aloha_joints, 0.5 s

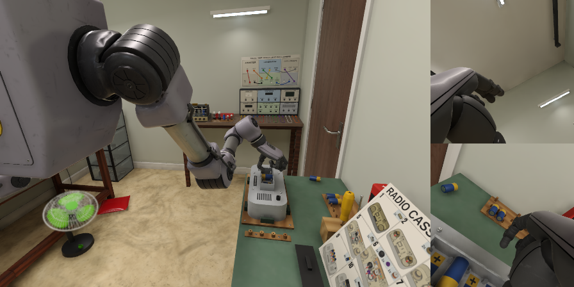R joints 27 11 69 -27 -94 84, 535 -470 151, 1 0 -100, -3 -100 -1, 39, tips 15 9 116, 24 83 116, 5 43 72, -11 41 64, -27 38 58. L joints -52 10 140 10 30 0, 311 270 381, 98 -14 -17, -17 -4 -98, 96, tips 15 12 123, 26 -105 124, 5 -106 125, -16 -106 122, -40 -102 103. Torso joints 587. Base. Camera -303 -409 590, 91 20 -35, 19 -98 -4
[-0.907, 0.176, 2.444, 0.176, 0.521, 0.000, 1.00, 0.015, 0.012, 0.123, 0.026, -0.105, 0.124, 0.005, -0.106, 0.125, -0.016, -0.106, 0.122, -0.040, -0.102, 0.103, 0.476, 0.196, 1.207, -0.467, -1.637, 1.472, 0.40, 0.015, 0.009, 0.116, 0.024, 0.083, 0.116, 0.005, 0.043, 0.072, -0.011, 0.041, 0.064, -0.027, 0.038, 0.058, 0.587, 0.000, 0.000, 0.000]

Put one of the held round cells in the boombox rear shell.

[-0.907, 0.176, 2.445, 0.178, 0.521, -0.003, 1.00, 0.015, 0.012, 0.123, 0.026, -0.105, 0.124, 0.005, -0.106, 0.125, -0.016, -0.106, 0.122, -0.040, -0.102, 0.103, 0.252, 0.484, 1.325, -0.145, -1.396, 1.269, 0.40, 0.015, 0.010, 0.116, 0.024, 0.082, 0.116, 0.005, 0.043, 0.074, -0.011, 0.040, 0.066, -0.027, 0.038, 0.059, 0.587, 0.000, 0.000, 0.000]
